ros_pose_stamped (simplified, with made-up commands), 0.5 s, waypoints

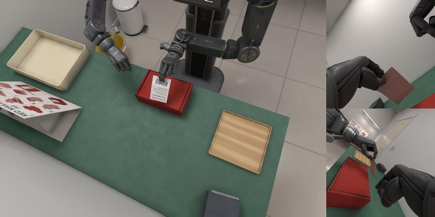R 410 -183 178, 17 37 -91, 37 83 41, 0, tips 17 37 68, 15 41 105, 5 37 62, -9 34 56, -19 33 50. L 407 -26 187, 84 5 -54, -54 -2 -84, 0, tips 14 -35 103, 19 -44 105, 7 -42 105, -9 -36 47, -18 -35 43. Base. Camera 734 192 869, -29 -22 -93, -40 91 -9
right_pose: {position: {x: 0.4098, y: -0.1832, z: 0.1778}, orientation: {x: 0.205, y: 0.956, z: 0.203, w: 0.045}}
right_gripper: {position: 0.0000}
right_thumb: {thumb_x: 0.0174, thumb_y: 0.0372, thumb_z: 0.0675}
right_index: {index_x: 0.0149, index_y: 0.0406, index_z: 0.1048}
right_middle: {middle_x: 0.0052, middle_y: 0.0368, middle_z: 0.0622}
right_ring: {ring_x: -0.0087, ring_y: 0.0337, ring_z: 0.0560}
right_little: {little_x: -0.0189, little_y: 0.0325, little_z: 0.0504}
left_pose: {position: {x: 0.4069, y: -0.0260, z: 0.1866}, orientation: {x: -0.635, y: 0.605, z: -0.330, w: 0.350}}
left_gripper: {position: 0.0000}
left_thumb: {thumb_x: 0.0137, thumb_y: -0.0348, thumb_z: 0.1032}
left_index: {index_x: 0.0190, index_y: -0.0435, index_z: 0.1047}
left_middle: {middle_x: 0.0070, middle_y: -0.0419, middle_z: 0.1049}
left_ring: {ring_x: -0.0089, ring_y: -0.0358, ring_z: 0.0467}
left_little: {little_x: -0.0184, little_y: -0.0351, little_z: 0.0430}
base: {forward: 0.0000, left: 0.0000, turn_left: 0.000}

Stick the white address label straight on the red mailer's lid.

right_pose: {position: {x: 0.4100, y: -0.1825, z: 0.1779}, orientation: {x: 0.205, y: 0.956, z: 0.203, w: 0.046}}
right_thumb: {thumb_x: 0.0178, thumb_y: 0.0368, thumb_z: 0.0681}
right_index: {index_x: 0.0149, index_y: 0.0405, index_z: 0.1050}
right_middle: {middle_x: 0.0052, middle_y: 0.0364, middle_z: 0.0622}
right_ring: {ring_x: -0.0083, ring_y: 0.0338, ring_z: 0.0561}
right_little: {little_x: -0.0188, little_y: 0.0325, little_z: 0.0503}
left_pose: {position: {x: 0.3789, y: -0.0492, z: 0.1516}, orientation: {x: -0.645, y: 0.606, z: -0.319, w: 0.340}}
left_gripper: {position: 0.0004}
left_thumb: {thumb_x: 0.0147, thumb_y: -0.0498, thumb_z: 0.0962}
left_index: {index_x: 0.0180, index_y: -0.0359, index_z: 0.1009}
left_middle: {middle_x: 0.0040, middle_y: -0.0309, middle_z: 0.0979}
left_ring: {ring_x: -0.0081, ring_y: -0.0352, ring_z: 0.0471}
left_little: {little_x: -0.0178, little_y: -0.0343, little_z: 0.0437}
base: {forward: -0.0002, left: -0.0004, turn_left: 0.000}
